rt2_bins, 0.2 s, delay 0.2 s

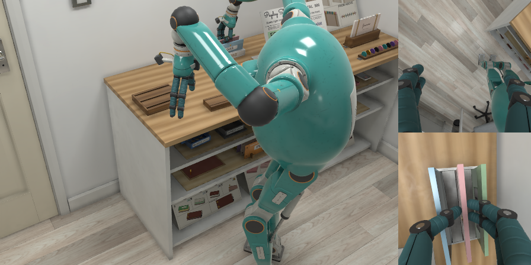R 411 -660 95, 23 -3 -97, 72 -67 19, 7, tips 0 -13 144, 12 11 145, -12 12 145. L 284 388 392, 0 1 -100, 1 -100 -1, 126, tips 0 75 145, 12 -74 147, -12 -74 147. Base. Camera -38 1378 1059, 21 -77 -60, -96 -28 2

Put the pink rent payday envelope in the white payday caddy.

0 128 128 164 128 128 128 179 128 125 128 128 131 128 128 131 128 128 128 128 128 128 128 0 128 128 128 128 128 128 128 128 128 128 128 128
